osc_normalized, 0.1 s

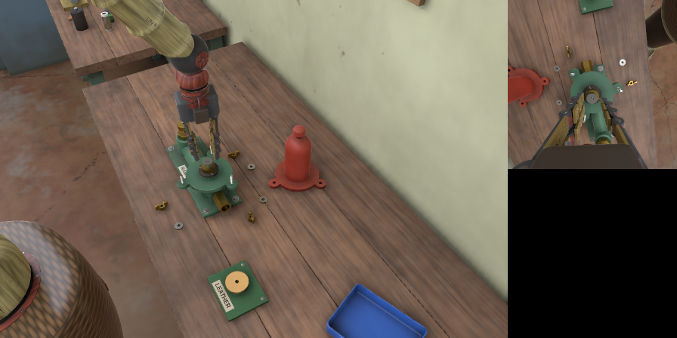R 574 32 162, 1 0 -100, -87 50 0, 35. Camera 100 -603 902, 49 48 -72, 67 -74 -3

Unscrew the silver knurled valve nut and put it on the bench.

[0.003, -0.001, -0.050, 0.000, 0.000, 0.000, 0.47]
